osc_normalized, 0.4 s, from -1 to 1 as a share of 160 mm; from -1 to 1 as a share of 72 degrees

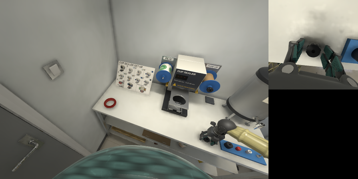R 431 -536 22, 0 0 -100, -44 -90 1, 64. Base. Camera 131 5 840, 70 5 -72, 7 -100 0

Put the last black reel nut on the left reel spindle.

[0.000, 0.002, -0.003, 0.000, 0.000, -0.007, 0.53, 0.000, 0.000, 0.000]
